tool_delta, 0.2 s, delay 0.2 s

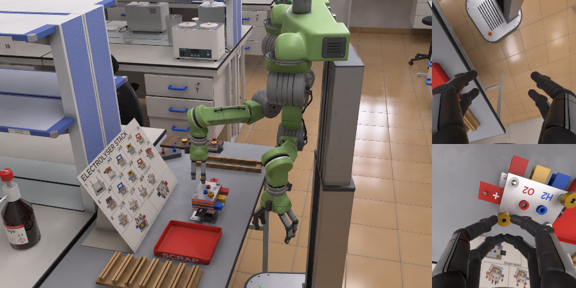R -102 952 1503, -7 100 0, 1 0 -100, 18, tips 18 -17 146, 18 18 147, -18 5 143, -18 -6 143. L 154 946 1161, 0 100 0, 79 0 -62, 93, tips 18 54 147, 18 -54 147, -18 -55 146, -18 55 147. Base. Camera 1076, -2 48 88, 100 4 0

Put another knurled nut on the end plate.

R507486500508500609485t500514494i503478491m500490495r500510495 L500500500500500500501t500500500i500499500m500499500r500501500 B500500500
